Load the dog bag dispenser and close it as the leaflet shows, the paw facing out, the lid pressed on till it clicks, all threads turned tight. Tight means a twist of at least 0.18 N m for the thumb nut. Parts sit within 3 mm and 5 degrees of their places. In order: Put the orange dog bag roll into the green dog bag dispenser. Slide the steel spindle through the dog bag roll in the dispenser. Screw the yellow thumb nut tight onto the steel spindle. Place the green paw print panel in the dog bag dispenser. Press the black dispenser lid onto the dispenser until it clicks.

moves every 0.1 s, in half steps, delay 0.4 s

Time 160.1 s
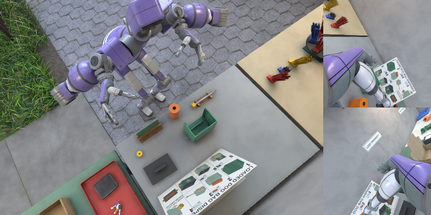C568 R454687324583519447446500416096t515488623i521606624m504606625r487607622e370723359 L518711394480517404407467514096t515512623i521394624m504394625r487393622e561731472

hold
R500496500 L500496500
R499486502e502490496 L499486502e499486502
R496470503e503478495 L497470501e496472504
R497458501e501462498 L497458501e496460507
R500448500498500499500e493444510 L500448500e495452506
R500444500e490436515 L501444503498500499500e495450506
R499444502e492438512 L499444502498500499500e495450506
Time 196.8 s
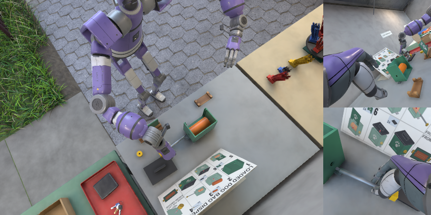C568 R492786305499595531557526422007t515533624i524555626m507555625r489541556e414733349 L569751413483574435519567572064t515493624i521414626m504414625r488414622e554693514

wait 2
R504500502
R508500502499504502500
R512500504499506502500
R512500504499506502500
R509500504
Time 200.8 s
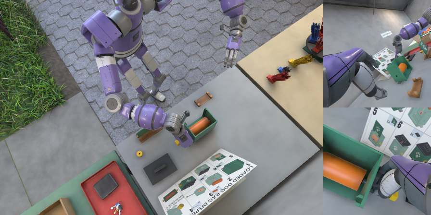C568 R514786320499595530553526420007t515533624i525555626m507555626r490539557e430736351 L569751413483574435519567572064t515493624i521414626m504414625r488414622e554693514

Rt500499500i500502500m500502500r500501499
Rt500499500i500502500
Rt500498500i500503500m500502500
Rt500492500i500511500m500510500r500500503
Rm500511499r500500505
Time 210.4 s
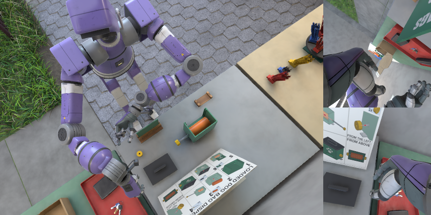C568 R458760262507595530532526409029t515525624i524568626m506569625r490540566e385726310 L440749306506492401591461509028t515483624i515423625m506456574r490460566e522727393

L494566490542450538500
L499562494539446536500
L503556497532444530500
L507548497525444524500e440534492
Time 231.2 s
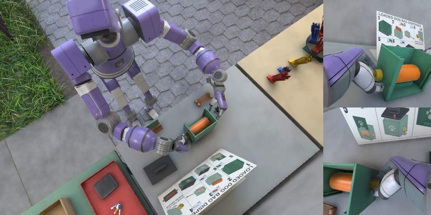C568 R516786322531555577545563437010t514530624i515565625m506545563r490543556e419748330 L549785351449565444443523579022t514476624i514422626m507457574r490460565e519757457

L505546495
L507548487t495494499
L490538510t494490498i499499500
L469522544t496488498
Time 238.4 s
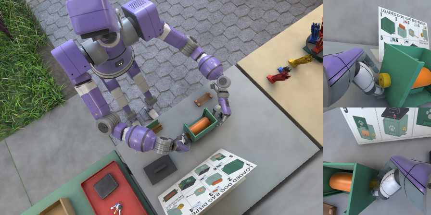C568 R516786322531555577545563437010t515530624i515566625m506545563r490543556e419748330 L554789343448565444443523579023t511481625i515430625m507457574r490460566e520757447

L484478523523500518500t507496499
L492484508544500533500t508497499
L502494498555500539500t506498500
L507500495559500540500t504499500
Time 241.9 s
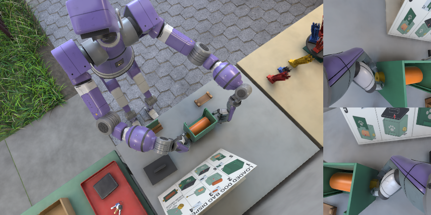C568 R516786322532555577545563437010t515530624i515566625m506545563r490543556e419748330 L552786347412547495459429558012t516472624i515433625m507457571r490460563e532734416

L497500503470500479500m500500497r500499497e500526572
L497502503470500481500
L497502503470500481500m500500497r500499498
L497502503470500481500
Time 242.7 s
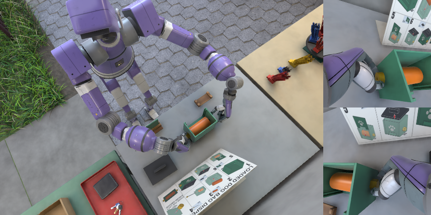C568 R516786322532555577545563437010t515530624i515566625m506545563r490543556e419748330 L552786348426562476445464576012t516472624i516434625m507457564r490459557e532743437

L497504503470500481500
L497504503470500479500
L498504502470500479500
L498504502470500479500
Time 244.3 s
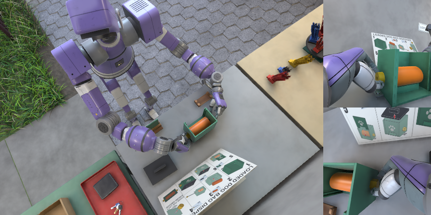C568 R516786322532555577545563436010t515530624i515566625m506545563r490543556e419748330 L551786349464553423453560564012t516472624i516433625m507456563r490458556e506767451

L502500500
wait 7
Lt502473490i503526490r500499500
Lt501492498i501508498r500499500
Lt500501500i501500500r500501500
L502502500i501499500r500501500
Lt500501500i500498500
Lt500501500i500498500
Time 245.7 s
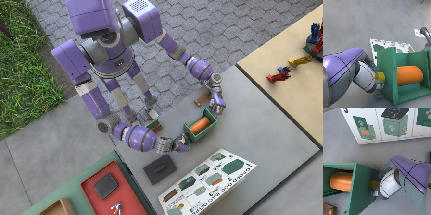C568 R516786322532555577545563437010t515530624i515566625m506545563r490543556e419748330 L551786349467549419457568559013t516472624i515433625m507456563r490457556e503770447

Lt500506500i500495500m500500502r500500502
Lt499507500i499494500m500501506r500501505
Lt499505500i499497500r500502506
Lt499501500i499500500m499500506r500502506
L502500500505500503500m499500505r500501505
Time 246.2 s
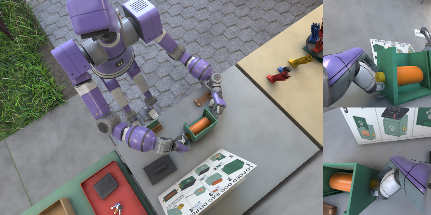C568 R516786322532555577545563437010t515530624i515566625m506545563r490543556e419748330 L551786349467549419457568559018t516475624i516430625m507456563r490458556e503770447

L503498495523502516500m500500505
L506496491540502530500t500499500m500500502
L507496489549500536500m500500501
L506498491553500537500m500500501
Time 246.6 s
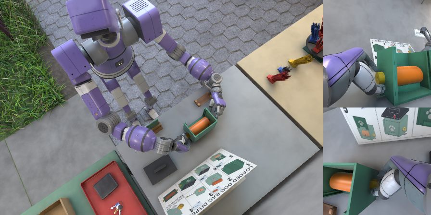C568 R516786322532555577545563437010t515530624i515565625m506545563r490543556e419748330 L551786349467549420457568559025t515481624i515426625m506456570r490460563e503770447

L506498493553500539500r500500501
L507498495555500539500
L507500495555498539500
L509500496553498537500
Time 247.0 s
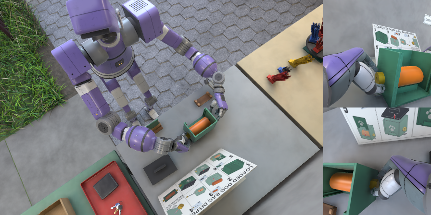C568 R516786322532555577545563437010t515530624i515566625m506545563r490543556e419748330 L551786348455562436447539575023t515480624i515426625m506457574r490460565e512763453

L507500495553500537500
L506502493553500537500
L506502493553500537500
L503504495550500534500
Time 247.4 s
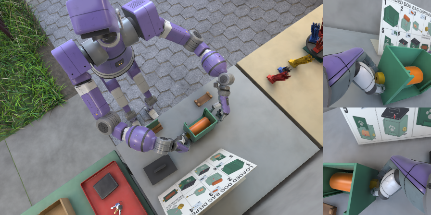C568 R516786322532555577545563437010t515530624i515565625m506545563r490543556e419748330 L551786347437566461442493581023t515480624i515426625m506457574r490460566e526750449

L503500497530502519500
hold
hold
hold
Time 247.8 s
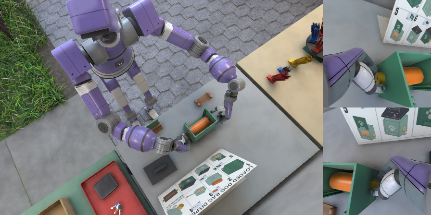C568 R516786322532555577545563437010t515530624i515565625m506545563r490543556e419748330 L552787347419557484450449570023t515480624i515426625m506457574r490460566e532742433

Lt500495500i500504500
hold
Li500504500
Lt500501500i500504500
Li500504500
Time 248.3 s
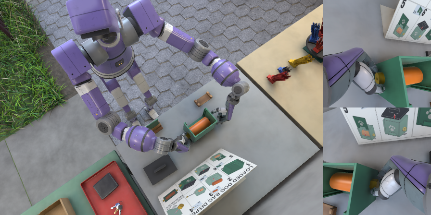C568 R516786322532555577545563437010t515530624i515566625m506545563r490543556e419748330 L552786347416554490454440565023t515480624i515426625m506457574r490460566e533738424

L500502500i500504500
Li500505500
Lt500499500i500501500
Lt501483496i502515495m500500498r500499498
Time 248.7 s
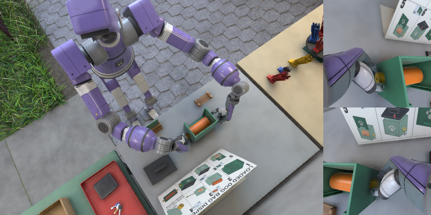C568 R516786322532555577545563437010t515530624i515566625m506545563r490543556e419748330 L552786347416554490454440565018t515477625i515431625m506457574r490460566e533738425

Lt502471491i504525490m500500497r500500497
L500500502493500496500t502477494i503521493m500500497r500500497
L499498504482500488500t502477493i503522492m500500497r500500497
L499498504473498482500t503476493i504523492m500500497r500500497
L499498504470498481500t502475492i504525490m500500497r500500497
L499500504470500481500m500500497r500499497
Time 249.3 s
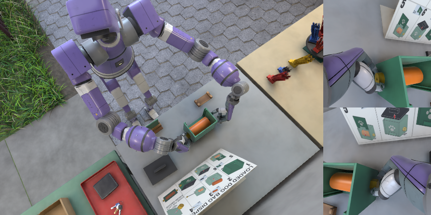C568 R516786322531555577545563437010t515530624i515566625m506545563r490543556e419748330 L552786347416554490453440565014t515475624i515435625m506457573r490460564e533738425

L499500504471500481500t501477493i504523491m500500497r500499497e492516552
L499500504472500479500t501481494i503519493m500500497r500499497
L499500504472500479500t501477493i504523491m500500497
L499500504470500481500t501480494i503519493m500500497r500499498
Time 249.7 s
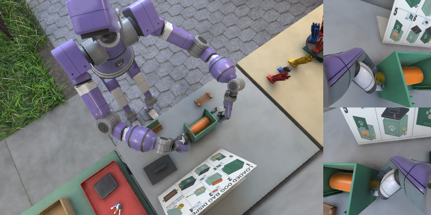C568 R516786322532555577545563437010t515530624i515566625m506545563r490543556e419748330 L552786347423561480447457573014t515474624i515435625m507457569r490460561e532743435

L499500504470500481500t501476493i504523492m500499498
L499502504470500481500t501478494i504521493r500499499
L499502504471500481500t501476493i504523492m500499499r500499499
L497502503471500481500t502472491i505527489r500499500
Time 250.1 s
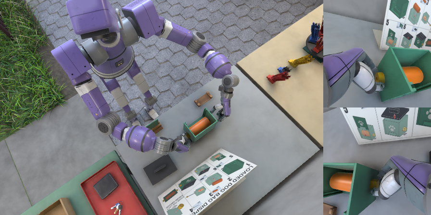C568 R516786322532555577545563437010t515530624i515566625m506545563r490543556e419748330 L551786347432566468443481580014t515475624i515435625m507456565r490459557e530746445

L497502503471500481500t502468488i505530486
L499504504471500481500t503465486i507533484
L499504504470500481500t503462484i507536481
L499504504470500479500
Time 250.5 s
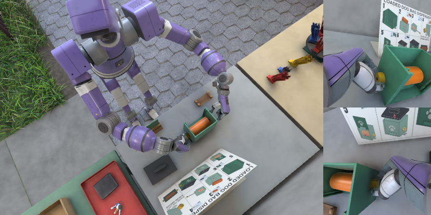C568 R516786322532555577545563437010t515530624i515566625m506545563r490543556e419748330 L551786348442567453442506581014t516475624i516436625m507455563r490457556e525751452

L500504502472500479500
L500504502470500481500
L500504502470500481500
L500504502470498481500
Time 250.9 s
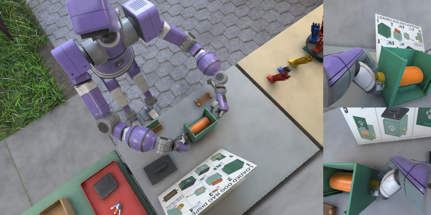C568 R516786322532555577545563437010t515530624i515566625m506545563r490543556e419748330 L551786348451564440445531577014t516474624i515436625m507455562r490457556e518758454

L500504502472500479500
L500504500479500485500
L500502500489500493500
hold
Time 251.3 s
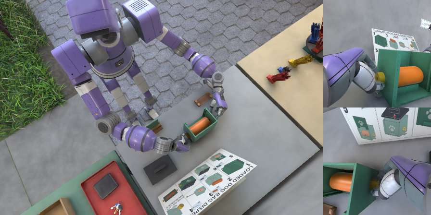C568 R516786322532555577545563436010t515530624i515566625m506545563r490543556e419748330 L551786348461556427451554568014t516474624i516436625m507455562r490457556e509766451

hold
Lt501472491i504527489
Lt500492498i501508498
L502502498t500501500i500499500
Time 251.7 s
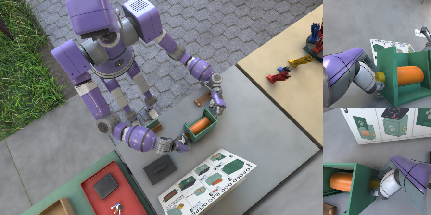C568 R516786322532555577545563436010t515530624i515566625m506545563r490543556e419748330 L551786348467549419457569559014t516474624i516436625m507455562r490457556e503770447

Lt500501500i501499500
Lt500501500i501499500
Lt500501500i501498500
Lt500505500i500494500m500501502r500501502
Lt499505500i499493500m500501506r500501505
Lt499503500i499496500m500500507r500501505
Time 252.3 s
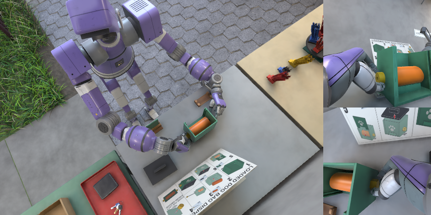C568 R516786322532555577545563437010t515530624i515566625m506545563r490543556e419748330 L551786348467549419457569559017t516477624i516434625m507455562r490457556e503770447

Lt499500500m500500506r500501505
L500500500503500503500m500500506r500501505
L502498498523502516500t500499500r500501504
L505496497542502530500t500499500r500501503e563456545
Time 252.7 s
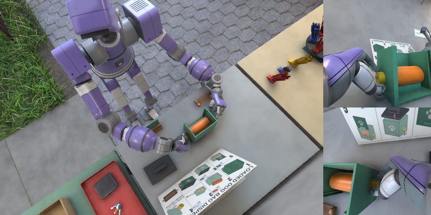C568 R516786322532555577545563437010t515530624i515566625m506545563r490543556e419748330 L551786348467549419457568559024t516481624i516427625m507456566r490458559e503770446

L507494495553502537500
L505498495553500537500
L506496493553500537500
L506498493555498539500
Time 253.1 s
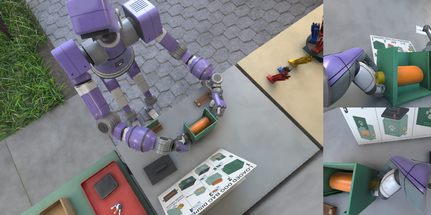C568 R516786322532555577545563437010t515530624i515566625m506545563r490543556e419748330 L551786348462554425453558566024t515480624i516427625m507456573r490459565e505768448

L507500495555498539500
L507502495553498537500
L507500495553500537500
L506502493553500537500
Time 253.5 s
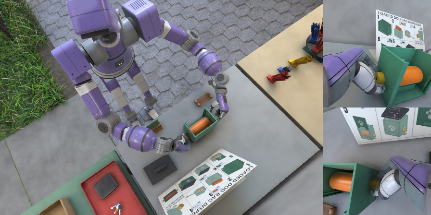C568 R516786322532555577545563437010t515530624i515566625m506545563r490543556e419748330 L551786347445566449444516581023t515480624i516427625m507456574r490460566e521755454

L506504493553500537500
L505504495548500534500
L503500497532500522500
hold
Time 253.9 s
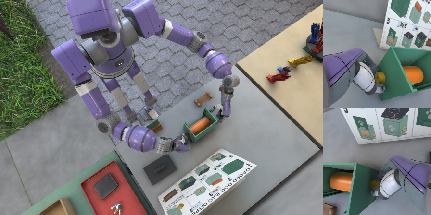C568 R516786322532555577545563437010t515530624i515566625m506545563r490543556e419748330 L551786348427563473445470578023t515480624i516427625m507456574r490460566e531745443

hold
hold
Lt500497500i500503500
Lt500495500i500505500
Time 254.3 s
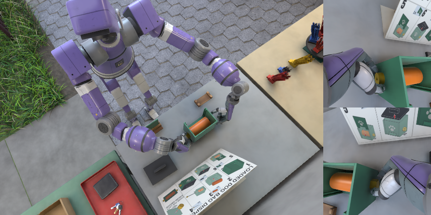C568 R516786322531555577545563437010t515530624i515565625m506545563r490543556e419748330 L552787347416553489454439565023t515480624i516427625m507456574r490460566e533738425

hold
Lt500496500i500505500m499500501
Lt500496500i500505500
Lt500501500i500505500
Lt500492498i500508498
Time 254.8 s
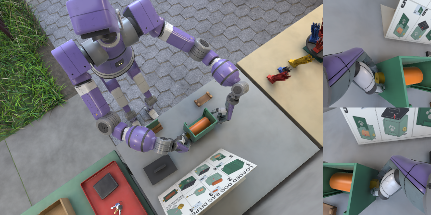C568 R516786322532555577545563437010t515530624i515566625m506545563r490543556e419748330 L552787347416553489453440565020t515477624i516430625m507456574r490460566e533738425

Lt502476493i503522492m500500497r500500497
Lt504463484i506534483
Lt504461483i507536482m500500497r500500497
L502500500497500497500t504461482i507537481m500500497r500500497
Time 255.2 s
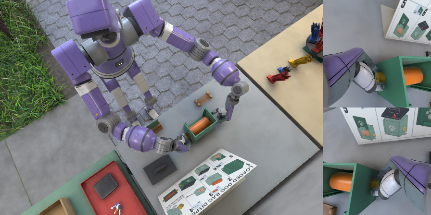C568 R516786322532555577545563437010t515530624i515566625m506545563r490543556e419748330 L552787347416553489453440565016t515476625i515434626m506456574r490460566e533738425

L502500502488500491500m500500497
L500498502477500484500m500500497r500500497
L499498504471500481500m500500497r500499497
L499498504470500481500
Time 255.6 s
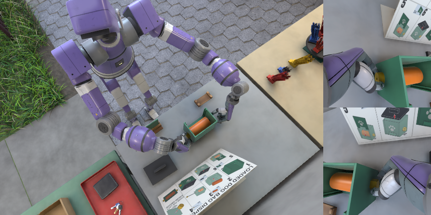C568 R516786322532555577545563437010t515530624i515566625m506545563r490543556e419748330 L551787347416553489453440565012t515473624i515435625m506456571r490460563e533738425

L499500504470500479500m500500497r500499497
L499500504472500479500
L499500504471500481500m500500497r500499498
L499500504471500481500e488514542
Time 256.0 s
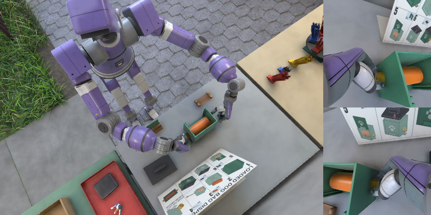C568 R516786322532555577545563437010t515530624i515565625m506545563r490543556e419748330 L551786347423560480448457573012t515473624i515435625m506456567r490459559e533741434

L499500504470500481500
L499500504470500481500m500499499r500499500
L499502504470500481500
L499502504471500481500
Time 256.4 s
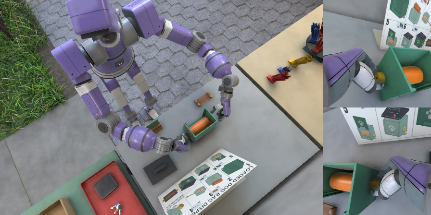C568 R516786322532555577545563437010t515530624i515566625m506545563r490543556e419748330 L551786347432566467443480580012t515473624i515435625m506456564r490458556e530746444

L499502504471500481500
L499502504472500479500
L499502504472500479500
L500502502471500481500
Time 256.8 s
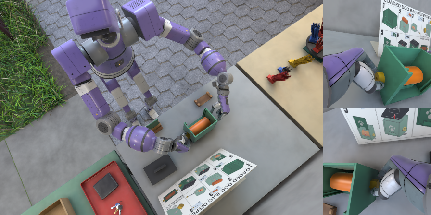C568 R516786322532555577545563437010t515530624i515566625m506545563r490543556e419748330 L551786348442567453442506581013t515473624i515435625m506455563r490457556e526750451

L500502502478500487500
L500502502486500491500
L502502500489500493500
L502502500491500494500
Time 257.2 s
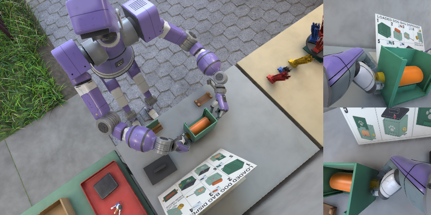C568 R516786322532555577545563437010t515530624i515566625m506545563r490543556e419748330 L551786348452564440445531578013t516473624i515435625m506455563r490457556e520756455

L502502500491500494500
L502502500489500493500
L500502502482500488500
L500504502475500484500
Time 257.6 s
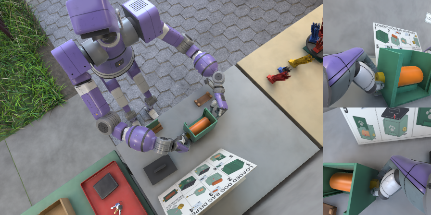C568 R516786322532555577545563437010t515530624i515566625m506545563r490543556e419748330 L551786348456561434447543574013t516473624i515436625m506455563r490457556e514761454

L500504502470500481500
L500504502471500481500
L500504500482500488500
hold
